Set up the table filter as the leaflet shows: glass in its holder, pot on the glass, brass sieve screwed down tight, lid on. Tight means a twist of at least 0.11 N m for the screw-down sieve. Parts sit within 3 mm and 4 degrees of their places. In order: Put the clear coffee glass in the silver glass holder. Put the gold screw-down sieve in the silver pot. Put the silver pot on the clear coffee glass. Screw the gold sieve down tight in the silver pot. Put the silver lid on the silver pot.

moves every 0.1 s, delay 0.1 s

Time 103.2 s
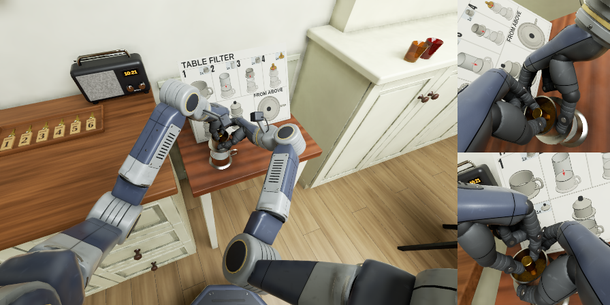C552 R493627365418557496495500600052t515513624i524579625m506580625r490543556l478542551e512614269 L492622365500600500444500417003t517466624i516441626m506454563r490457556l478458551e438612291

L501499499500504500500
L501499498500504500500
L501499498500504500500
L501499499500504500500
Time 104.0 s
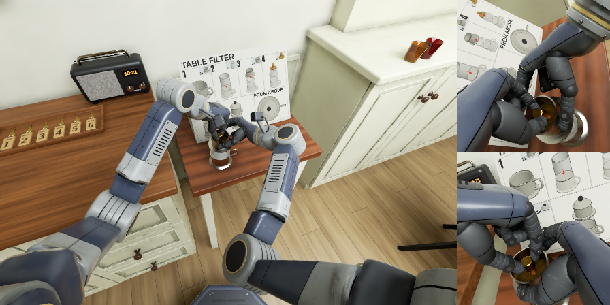C552 R493627365418557496495500600052t514513624i524579625m506580625r490543556l478542551e512614269 L492622365500600500435500424003t518466624i516441626m506454563r490457556l478458551e437611292

L501499499500504500500
L501499498500504500500
L501499498500504500500
L501499498499504500500
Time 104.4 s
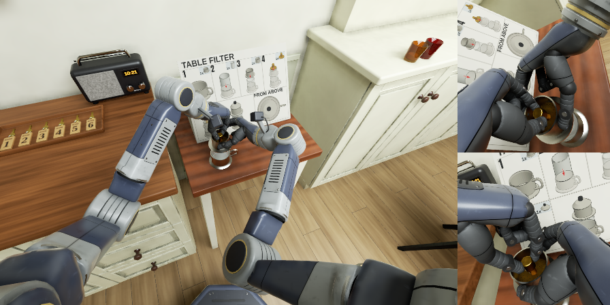C552 R493627365418557496495500600052t514513624i524579625m506580625r490543556l478542551e512614269 L492622365500600501431500428003t518466624i516441626m506454563r490457556l478458551e436611292

L501499498499504500500
L501499498500504500500
L501499498500504500500t497467484i507536480
L501499498500504500500
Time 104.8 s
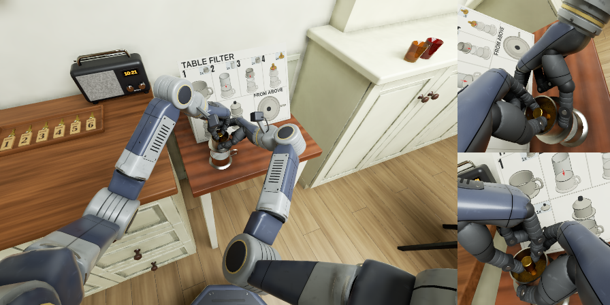C552 R493627364418557496495500600052t514512624i524578625m506580625r490543556l478542551e512614269 L492622365500600500427500432003t518466624i516441626m506454563r490457556l478458551e436610293

L501499499500504500500
L501499499500504500500
L501499498500504500500
L501499498500504500500
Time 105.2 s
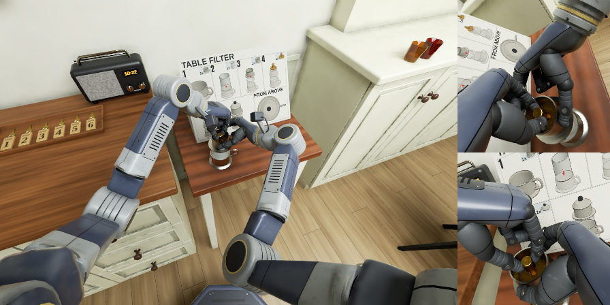C552 R493627365418557496496500600052t514513624i524579625m506580625r490543556l478542551e512614269 L492622365500600500423500436003t518466624i516441626m506454563r490457556l478458551e436610293

Rt503539490 L501499498499504500500
L501499498499505500500
L501499498500505500500
L501499498500504500500t496467484
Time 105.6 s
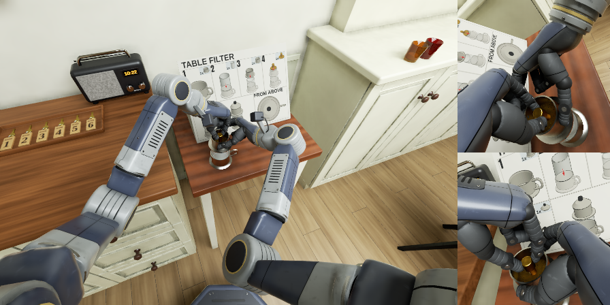C552 R493627365418557496496500600052t515512624i524578625m506579625r490543556l478542551e512614269 L492622365500600500420500440003t518466624i516441626m506454563r490457556l478458551e436609294

L501499498500504500500
hold
hold
Lt498475489i506529486
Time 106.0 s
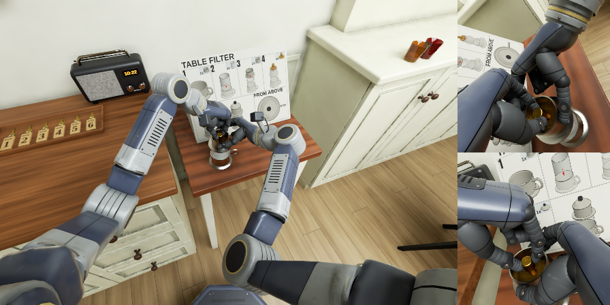C552 R493627365418557497496500600052t515512624i524578625m506579625r490543556l478542551e512614269 L492622365500600500417500444003t518466624i516441626m506454563r490457556l478458551e436608294

Lt498491497i502510497
Lt500501500i500499500
Lt500502500i500498500
Lt500503500i500497500
Lt500503500i500496500
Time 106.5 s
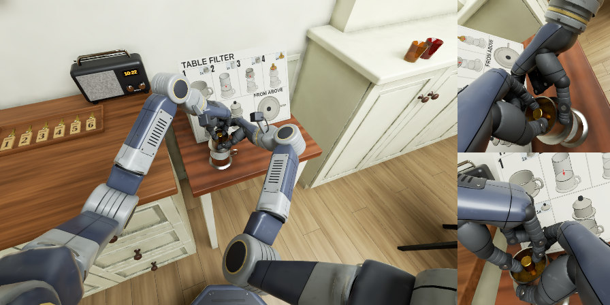C552 R493627364418557496495500600052t515512624i524578625m506579625r490543556l478542551e512614269 L493622365500600500417500444007t518469624i515439626m506454563r490457556l478458551e436608294

Lt498503500m500502504r500502503l501502502
Lt497501500m500503505l501503503
Lm500501505r500502507l500502505
Lm500500503r500500504
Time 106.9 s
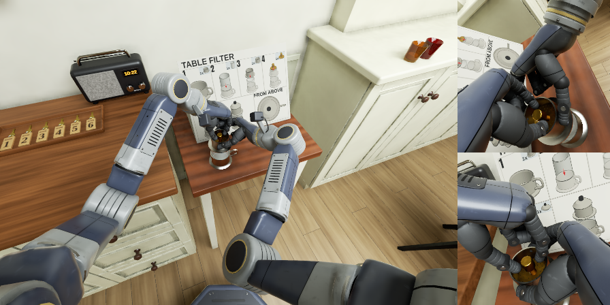C552 R493627365418557496495500600052t515512624i524578625m506579625r490543556l478542551e512614269 L493622364500600500417500445011t517472624i516435626m506457566r490459558l479460553e436608294

Lm500500502r500501503l500500503
Lm500500502r500500502
Lm500500502l501500502
Lm500500502r500500502
R500499500 L499500500m500500502r500500502l500500502
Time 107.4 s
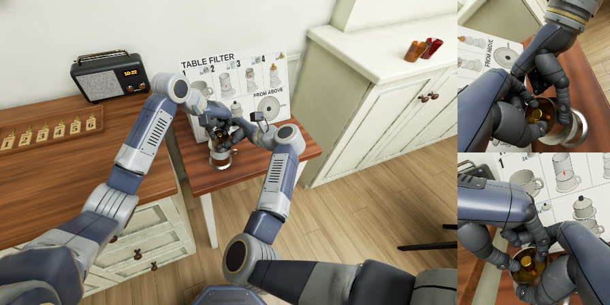C552 R493627365418557496495500600052t515512624i524578625m506579625r490543556l478542551e512614269 L492622365500600500417500445011t516471624i516434626m506457570r490459564l479461558e436608294

R500499501 L499500501m500500502
Lm500500502r500500501l500500501
Lm500500502
Lm500500502
L500499499m500499502
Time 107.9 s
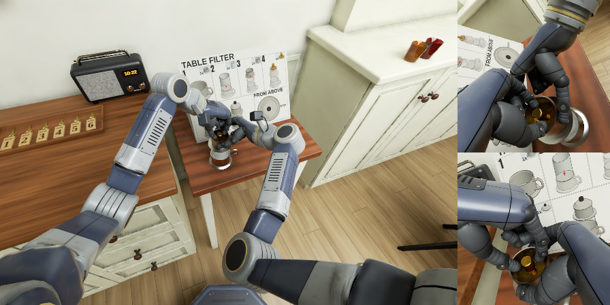C552 R493627365418557496495500600052t515512624i524578625m506579625r490543556l478542551e512614269 L492622365500600500417500445011t516471624i516434626m506457573r490459565l479461559e436608294

R500500499t501530494i499486498m500486497 L500497499
Rt500510499i500495499m500495499 L500489499
Rt500499500i500501500m500501500 L499481498500499499500
Rt500498500i500502500m500502500 L493478496499494496500e493495503
Rt500497500i500503500m500503500 L486479494497488493500
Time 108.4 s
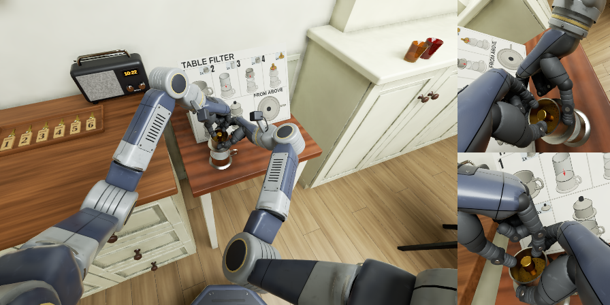C552 R493627365418557496495500600054t515511624i524579625m507580625r490543556l478542551e512614270 L492618365501600500417501444011t516471624i516434626m506456574r490459565l479461559e436607296

Rt500497500i500504500m500504500 L481483492496485490500
Rt500489499i499511500m500512500r500498504l500499501 L480489491496484488500
Rt500492499i499509500m500509500r500499503l500498505 L480492491496483488500
R502498499t500495500m500505500r500498507l500499504 L479493491496482489500
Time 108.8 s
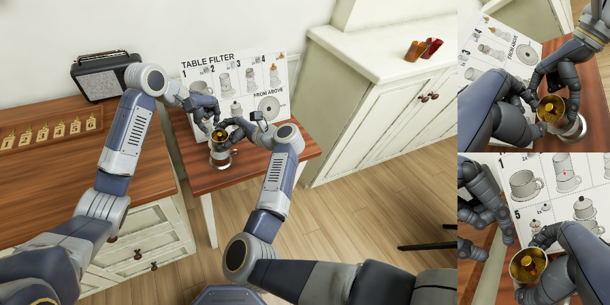C552 R493627365418557496495500600065t515506624i524585625m507586625r490543557l478541551e512614269 L485611362515599497431508428011t516471624i516434626m506456574r490459566l479461559e432610292

R510493499t500500501r500500504l500499503 L479494490495482489500
R520487499r500500504l501498503 L480495490495483489500
R533482498500502500500r500500502l501499503 L480495491496483489500
R544479496500504500500r500500502e507496515 L480495490496483488500
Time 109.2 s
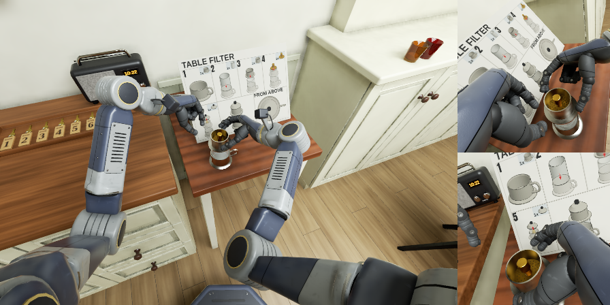C552 R497624365418557496495500600075t515501625i523591625m507591625r490541563l478539556e513614271 L476608358533594497456513411011t516471624i516434626m506456574r490459566l479461559e430616284

R552481492500507500500r500500502e508498513 L479496490496483488500
R557484489500510500500t500501499l500500501e510501510 L479496490496483489500
R560486487500513500500r500499501l500500501e511502509 L480497490495483489500
R560486487500514501500r500499501l500500501e512500510 L480497489495483489500
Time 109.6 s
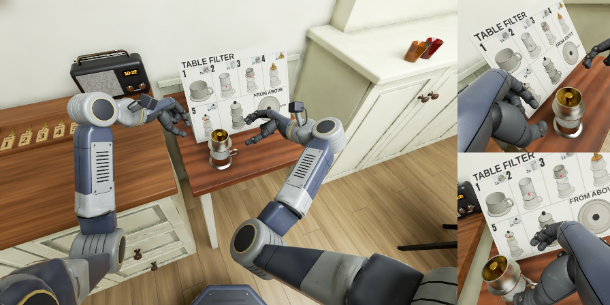C552 R519616363418557505506500600075t515502625i523591625m507591625r490541565l479539558e516614276 L467606355550586503483513402011t516471624i516434626m506456574r490459566l479461559e431622275

R559487487500514501500e514499513 L480498489496483489500
R559487487500514500500e515498516 L480499490496483489500
R559487487500514500500e518497518 L481499490496484489500
R559487487500514500500e520495520 L483500491497486491500
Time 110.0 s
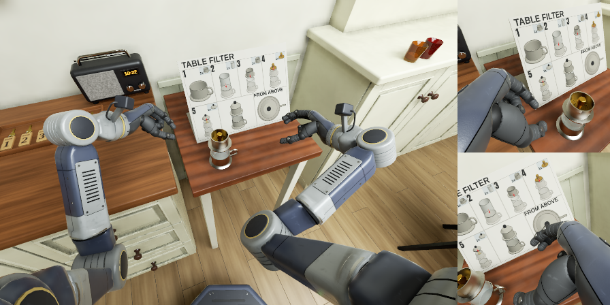C552 R546610358421556523528500596074t515502624i523591625m507591625r490540566l479539559e522614281 L458605351563577513512507401011t516471624i516434626m506456574r490459566l479461559e433627267

R558487487500514500500e523493521 L486501492497489493500
R558487487500514500500e525492521 L490502494498492495500
R558487487500514500500 L495501496499496497500
R558487487500514500500 L498500498
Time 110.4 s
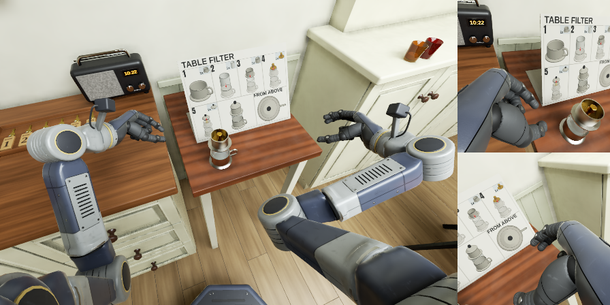C552 R572604354428556540548500588074t515502624i523591625m507591625r490540566l479539559e531611290 L452605348568570521530501404011t516471624i516434626m506456574r490459566l479461559e435629262

R558488487500514501500
R558488487500514501500
R553488488500513500500e530487514
R547489489500512499500e526487512
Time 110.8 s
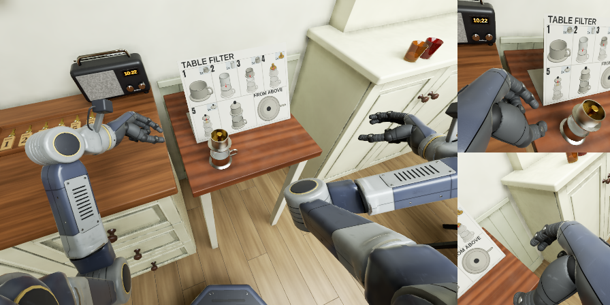C552 R598599349437556554566501575074t515502624i523591625m507591625r490540566l479539559e546607298 L452605348569569522530500405011t516471624i516434626m506456574r490459566l479461559e435629261

R536491492500509500500
R525494494500506500500
R513497496
hold
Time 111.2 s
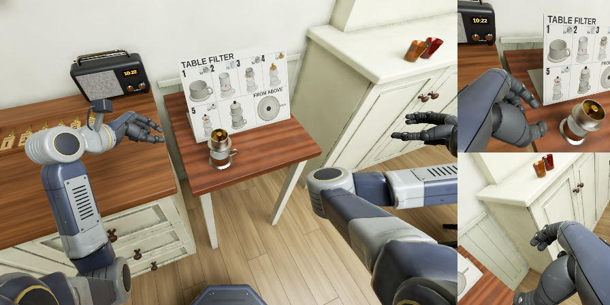C552 R615595346445556562575501566074t515502624i523591625m507591625r490540566l479539559e556602302 L452605348569569522530500405011t516471624i516434626m506456574r490459566l479461559e435629261

hold
hold
hold
R500499499
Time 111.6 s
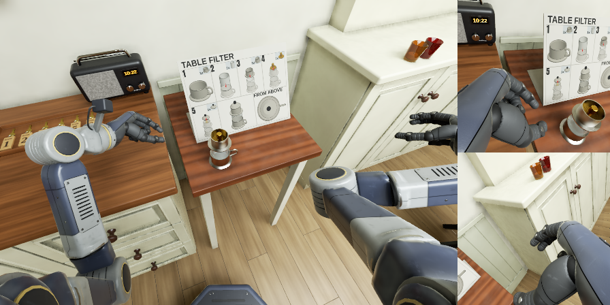C552 R616595346446556563576500565074t515502624i523591625m507591625r490540566l479539559e557602302 L452605348569569522530500405011t516471624i516434626m506456574r490459566l479461559e435629261

B500498502
B501494506
B502487513
B502480520
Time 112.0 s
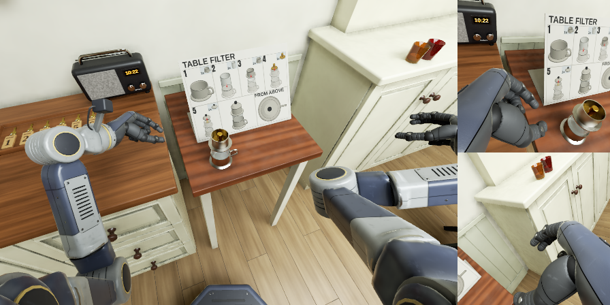C552 R616595346446556562576500565074t515502624i523591625m507591625r490540566l479539559e558602302 L452605348569569522531500405011t516471624i516434626m506456574r490459566l479461559e435629262

B503473527
B505466534
B506460540
B506455545
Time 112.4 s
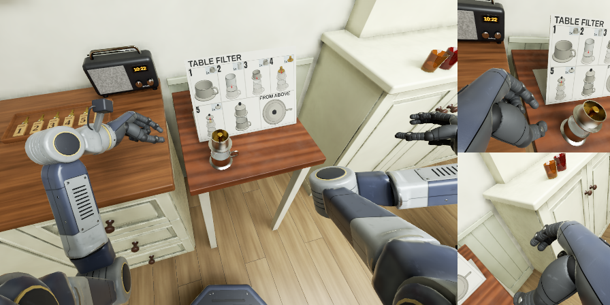C551 R613594344446556563576500565074t515502624i523591625m507591625r490540566l479539559e553601300 L448604346569569522531500405011t516471624i516434626m506456574r490459566l479461559e430628261

B507451550
B508446555
B509442558
B510439562
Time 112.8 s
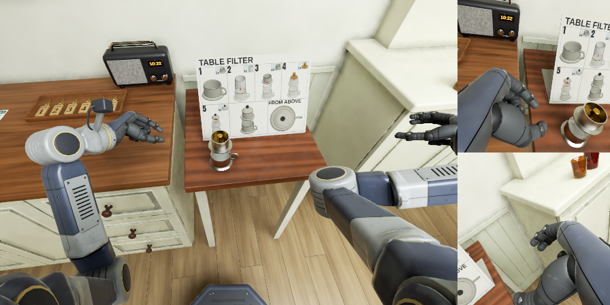C551 R616598351445556562575500566074t515502624i523591625m507591625r490540566l479539559e557604305 L452607351569569523532500405011t516471624i516434626m506456574r490459566l479461559e434632265

B511436565
B511434566
B511433567
B511433568
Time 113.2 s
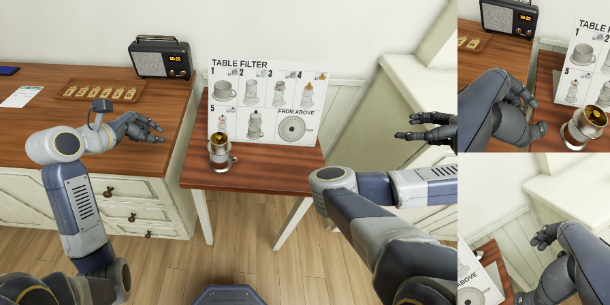C552 R618596352444556561574500567074t515502624i523591625m507591625r490540566l479539559e558602305 L453606350568569524533500406011t516471624i516434626m506456574r490459566l479461559e436630264

B511433568
B511434567
B511436565
B511438563
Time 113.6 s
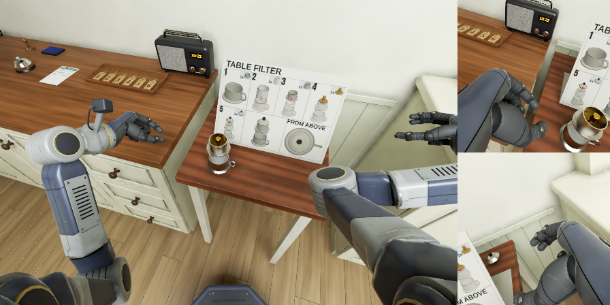C551 R622597352444556561574500567074t515502624i523591625m507591625r490540566l479539559e562603305 L457606350568569523533500405011t516471624i516434626m506456574r490459566l479461559e439630265

B510441560
B509445556
B507449551
B506454546
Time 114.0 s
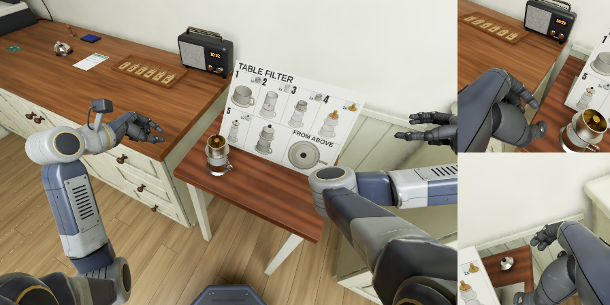C551 R615595350445556562575501566074t515502624i523591625m507591625r490540566l479539559e555601305 L451605350568569523532500405011t516471624i516434626m506456574r490459566l479461559e432629265

B506459541
B505465535
B504472529
B503478522
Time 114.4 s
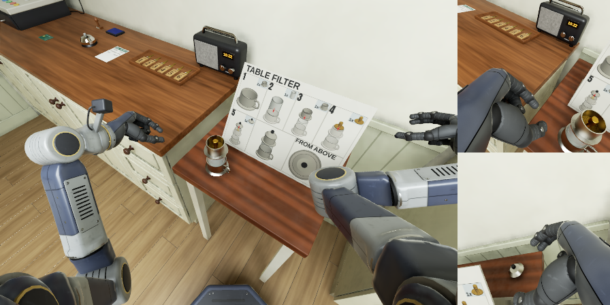C551 R617597349445556562575501566074t515502624i523591625m507591625r490540566l479539559e557603304 L452606349568569522531500405011t516471624i516434626m506456574r490459566l479461559e434630263

B502485515
B501492508
hold
hold
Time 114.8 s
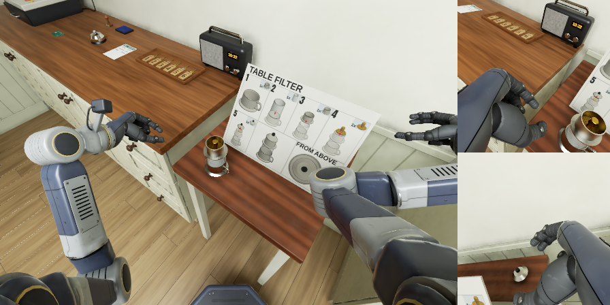C551 R617596347446556563576501565074t515502624i523591625m507591625r490540566l479539559e558603304 L453606350569569521530500405011t516471624i516434626m506456574r490459566l479461559e435630263

hold
hold
hold
Ri500501500
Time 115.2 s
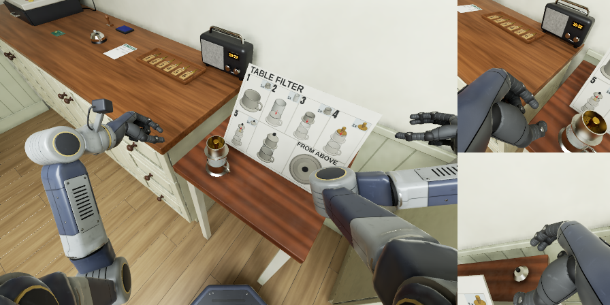C551 R618596347446556563576500565074t515502624i523591625m507591625r490540566l479539559e559603304 L454606350569569521530500405011t516471624i516434626m506456574r490459566l479461559e436630264

Rt500497501i498504501m499488497
Rt500492500i495509500m498466484
Rt500488500i493512499m499457465
Rt500489499i494510498m500468458
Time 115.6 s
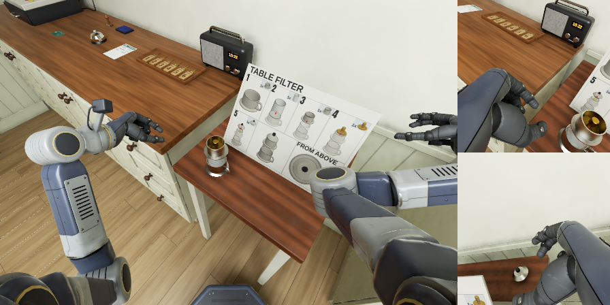C551 R618596347446556563576500565071t515497624i520598626m505567616r490540566l479539559e559603304 L453606350569569521530500405011t516471624i516434626m506456574r490459566l479461559e436630264

Rt500493499m501485467
Rm501496484
Rm501499493
hold
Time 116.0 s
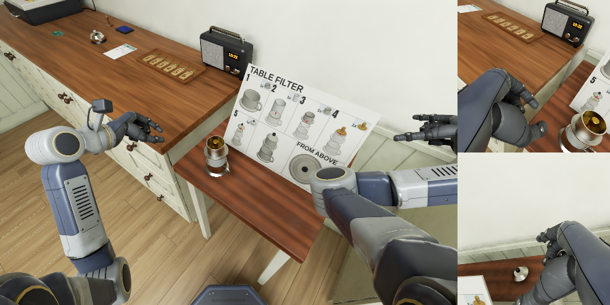C551 R618596347446556563576500565071t515488623i515605624m506544576r490540566l479539559e559603304 L453606350569569521530500405011t516471624i516434626m506456574r490459566l479461559e436630264

R501504503t500507501i499493501
R503513511500499500500t500511501i499488501
R505521518500498500500t500512501i500488501
R507525523500498500500t500512500i500492499
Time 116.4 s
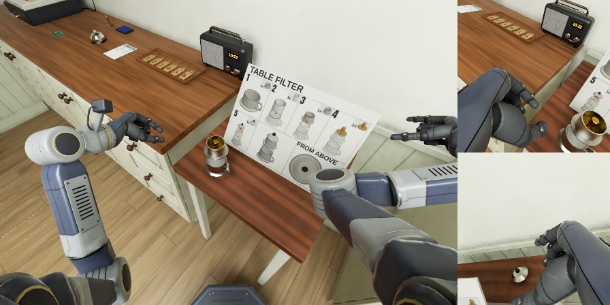C551 R619600350445556562575501566058t515497624i515595626m506544574r490540566l479539559e558603303 L453606350569569521530500405011t516471624i516434626m506456574r490459566l479461559e436630264

R506527525501498500500t500512500i500491499
R505529525501497500500t500513500i500489500
R504530525500497500500t500513500i500488500
R502529525501497500500t500511500i500488500
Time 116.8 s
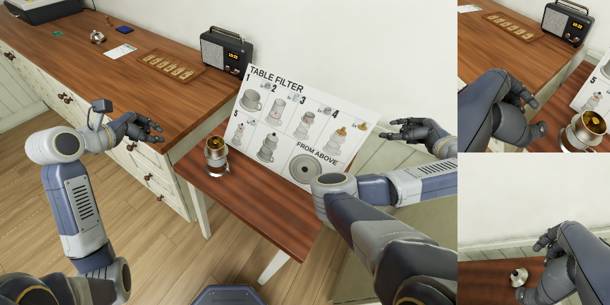C551 R621613362442556560572501569037t515511624i515583625m506544574r490540566l479539559e559605302 L453606350569569521530500405011t516471624i516434626m506456574r490459566l479461559e436630264

R500529526501497500500t500509500i500490500
R498529526500497500500t500507500i500495500e505498501
R496528525500497500500t500502500i500496500e505497502
R493528525501498500500t500498500i500499500e505498501
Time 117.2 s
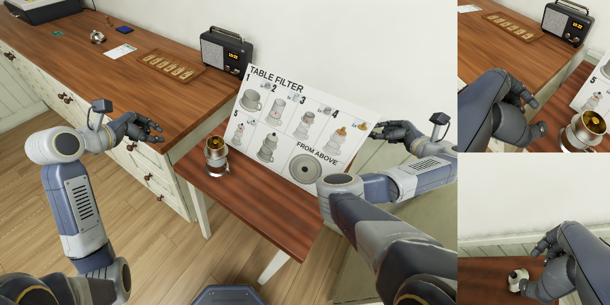C551 R621626374438555556568501574021t515522625i515572625m507544574r490540566l479539559e562605301 L453606350569569521530500405011t516471624i516434626m506456574r490459566l479461559e436630264

R492527523501498500500t501505499i501491499m500500499r500500499l500500499
R490525521500497499500t500502500i500499500m499500500r499500500l501500500
R489521518500498499500t501507499i501494499r500500499
R489516514501499500500t500499500i500504500m500500501r500500501l500500501
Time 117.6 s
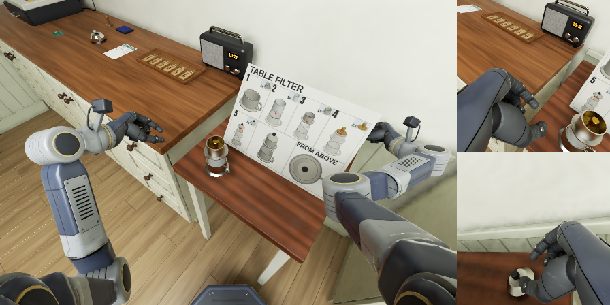C551 R617638384436555554564500577017t515524624i515567625m506544574r490540566l479539559e565604301 L453606350569569521530500405011t516471624i516434626m506456574r490459566l479461559e436630263

R489513510500499500500
R491510507500499500500
R493506505
hold
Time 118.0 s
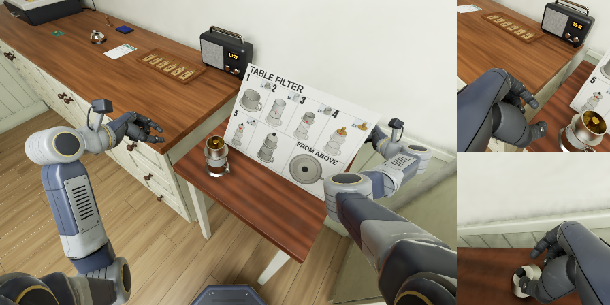C551 R613644389434554553563500578019t515524624i516570625m506544574r490540567l478539560e566605301 L453606350569569521530500405011t516471624i516434626m506456574r490459566l479461559e436630263

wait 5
R499499499
hold
hold
R499499499
hold
hold
R497501501
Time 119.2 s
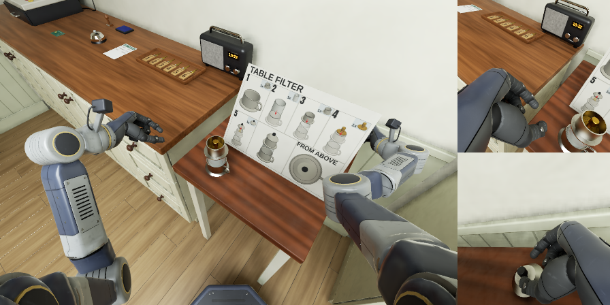C551 R612644389435554553563500578019t515523624i516571625m506544574r490540567l478539560e565605301 L453606350569569521530500405011t516471624i516434626m506456574r490459566l479461559e436630263

R493505504
R491507505
R491507505
R492505505
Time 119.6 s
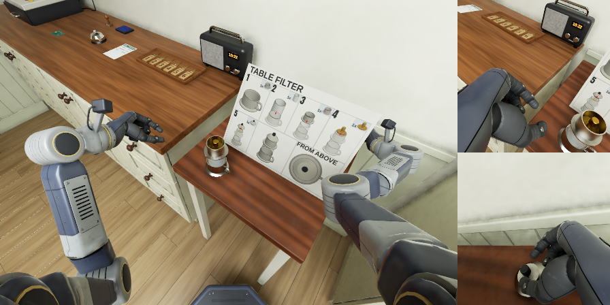C551 R610646391435554553563500578019t515523624i516571625m506544574r490540567l478539560e565605301 L453606350569569521530500405011t516471624i516434626m506456574r490459566l479461559e436630263

R494503503
R497501501
hold
hold
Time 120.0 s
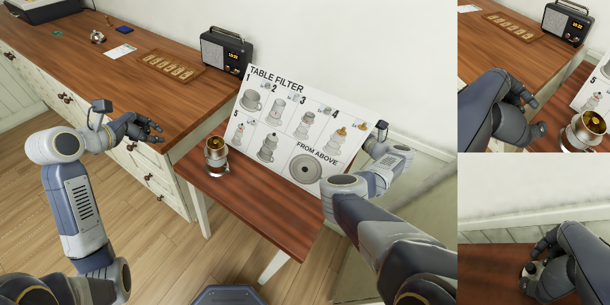C551 R608648392435554553563500578019t515523624i516571625m506544574r490540567l478539560e564605301 L453606350569569521530500405011t516471624i516434626m506456574r490459566l479461559e436630263

Rt500503500i500498500
Rt500504500i500497500
Rt500504500
Rt500504500i500497500
Ri499497500
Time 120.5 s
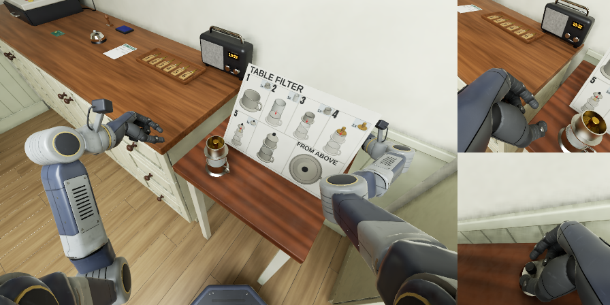C551 R608648393435554553563500578014t515527624i516568625m506544574r490540567l478539560e564605301 L453606350569569521530500405011t516471624i516434626m506456574r490459566l479461559e436630263

Rt499503500i499497500
Rt500503500i500496500
Rt500503500i500496500
Rt500503500i500496500
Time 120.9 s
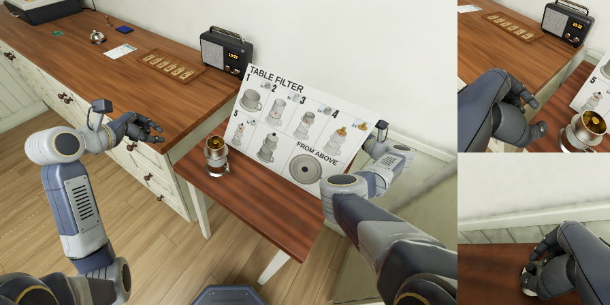C551 R608648393435554553563500578008t515531624i515564625m506544574r490540567l478539560e564605301 L453606350569569521530500405011t516471624i516434626m506456574r490459566l479461559e436630263

Rt500503500i500496500
Rt500503500i501496500
Rt500501500i501495500
Rt500503499i500496499m500500499r500500499l501500499
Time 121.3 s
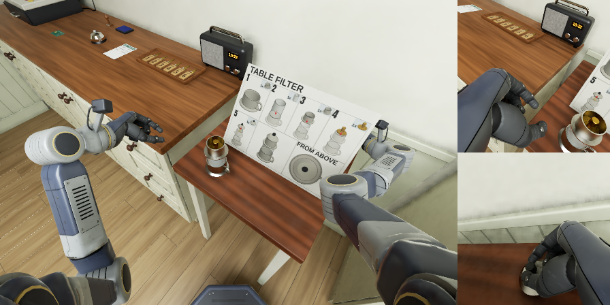C551 R608648393435554553563500578005t515533624i516561626m506544574r490540567l478539560e564605301 L453606350569569521530500405011t516471624i516434626m506456574r490459566l479461559e436630263

Rt501509497i501491497m500500497r500500497l501500498
Rt501514495i502488495l501500497
Rm500500497r500500497
Rt501514496i502487496m500500497r500500497l501500497
